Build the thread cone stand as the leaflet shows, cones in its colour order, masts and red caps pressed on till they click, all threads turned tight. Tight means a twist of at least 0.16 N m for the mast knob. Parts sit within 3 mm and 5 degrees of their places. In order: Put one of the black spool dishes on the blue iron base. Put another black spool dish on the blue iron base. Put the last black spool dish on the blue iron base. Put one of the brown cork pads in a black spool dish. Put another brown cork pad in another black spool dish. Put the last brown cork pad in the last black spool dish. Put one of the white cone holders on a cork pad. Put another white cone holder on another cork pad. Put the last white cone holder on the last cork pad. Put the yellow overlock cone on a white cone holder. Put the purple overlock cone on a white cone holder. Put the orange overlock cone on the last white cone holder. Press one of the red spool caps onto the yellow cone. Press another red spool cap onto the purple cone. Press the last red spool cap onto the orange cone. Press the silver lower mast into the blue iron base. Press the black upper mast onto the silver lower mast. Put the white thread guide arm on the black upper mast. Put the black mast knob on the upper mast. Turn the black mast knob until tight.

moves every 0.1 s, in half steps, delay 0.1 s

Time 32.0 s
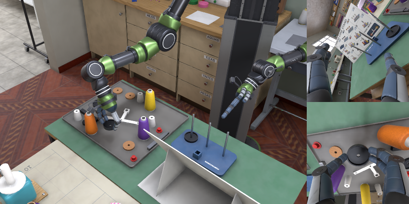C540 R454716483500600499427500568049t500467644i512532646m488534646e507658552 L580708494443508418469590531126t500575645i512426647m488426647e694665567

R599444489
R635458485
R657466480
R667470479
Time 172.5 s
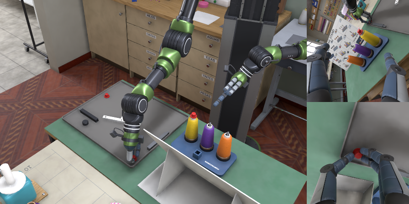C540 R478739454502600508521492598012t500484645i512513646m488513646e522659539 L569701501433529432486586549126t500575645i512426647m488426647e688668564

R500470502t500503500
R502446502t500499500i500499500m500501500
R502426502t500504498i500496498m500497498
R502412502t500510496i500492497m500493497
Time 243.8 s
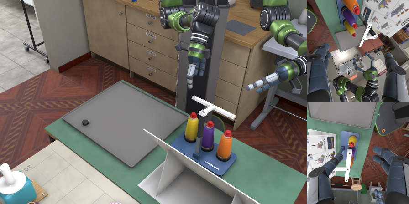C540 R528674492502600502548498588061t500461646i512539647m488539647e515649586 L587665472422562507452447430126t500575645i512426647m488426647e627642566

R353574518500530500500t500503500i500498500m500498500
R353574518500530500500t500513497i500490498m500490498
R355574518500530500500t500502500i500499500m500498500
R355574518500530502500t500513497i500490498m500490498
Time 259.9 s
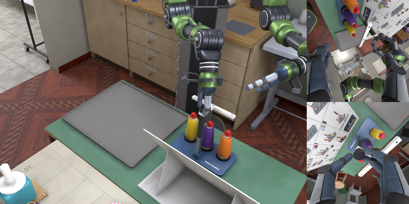C540 R542676455500600500497500600024t500479644i512522646m488519646e522636556 L587665472422562507452447430126t500575645i512426647m488426647e627642566

hold
R498500502500500500500
hold
hold
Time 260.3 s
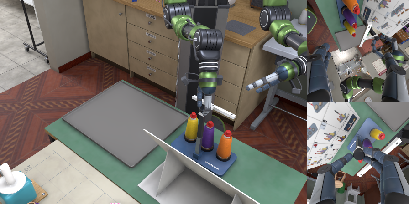C540 R542676455500600500496500600024t500479644i512522646m488519646e522636557 L587665472422562507452447430126t500575645i512426647m488426647e627642566

R498498502
Rt500501501i500496500m500502500
hold
Rt500502501i500495500m500501501
Rt500503501i500501500m500501501
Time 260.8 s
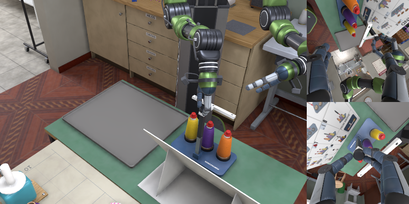C540 R542676455500600500497500600023t500481645i512520647m488521647e522636556 L587665472422562507452447430126t500575645i512426647m488426647e627642566

Rt500504501
Rt500499500i500498499
Rt500507497i500490497m500492498
Rt500513494i500485495m500488496
R500498502500504500500i500487496
R498498502500522500500t500515493i500486495m500489496
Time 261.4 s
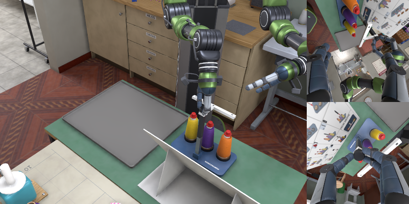C540 R542677455500600500498500600018t500483644i512518646m488518646e522636557 L587665472422562507452447430126t500575645i512426647m488426647e627642566

R498498502500548500500t500518492i500484494m500487495
R498498504500580500500t500519492i500483494m500486495
R498498504500606500500t500518492
R498498502498622500500
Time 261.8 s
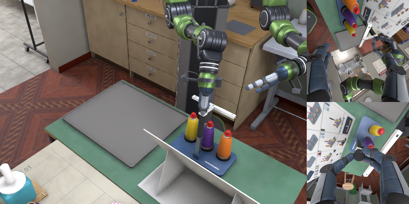C540 R542677456500600501533499594017t500483644i512517646m488518646e525634555 L587665472422562507452447430126t500575645i512426647m488426647e627642566

R498498502498628502500t500521490i500481493m500484494
R498496502498630502500t500524488i500479492m500482493
R498496504500630502500t500527486i500477490m500480492
R498496504500630502500
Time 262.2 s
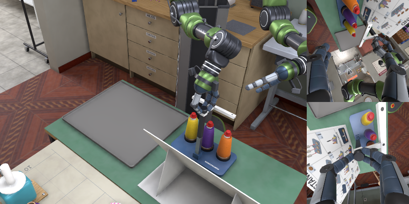C540 R542677456501600500587499549016t500484644i512517646m488517646e530627547 L587665472422562507452447430126t500575645i512426647m488426647e627642566

R498496504500628502500t500526486
R498496504500616502500
R498496504500598502500
R498496504500566502500
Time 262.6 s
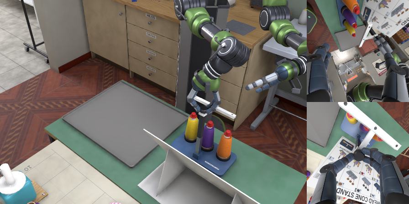C540 R541677456500600499599500484016t500484644i512517646m488517646e532615536 L587665472422562507452447430126t500575645i512426647m488426647e627642566

hold
hold
hold
hold
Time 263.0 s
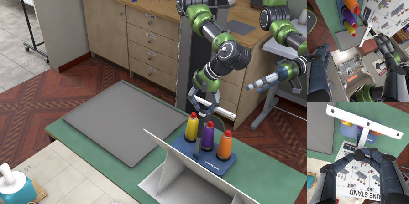C540 R541677456500600499595500469016t500484644i512517646m488517646e533611534 L587665472422562507452447430126t500575645i512426647m488426647e627642566

hold
R500496502500498500500t500520490i500482493m500485494
R500496502500488500500t500507497i500494498m500495498
R500496500500450500500t500499500i500501500m500501500
R500498500502406500500t500498500i500502500m500502500
R500498500502374500500t500498500i500503500m500503500
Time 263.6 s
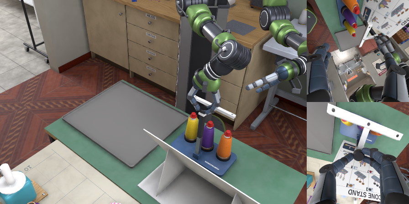C540 R542677456500600499598500482020t500481644i512518646m488518646e533616537 L587665472422562507452447430126t500575645i512426647m488426647e627642566

R498498502500360500500
R498498502498356500500
R498498502498356500500
R498498502498356500500
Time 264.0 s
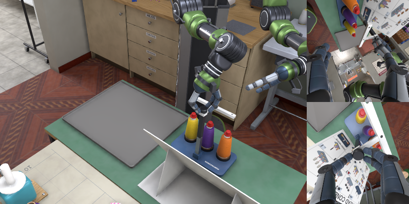C540 R542677456501600501583499556024t500479644i512521646m488521646e529629549 L587665472422562507452447430126t500575645i512426647m488426647e627642566

R498498502498360500500
R498498502496372500500
R498498500496392500500
R498498500498428500500
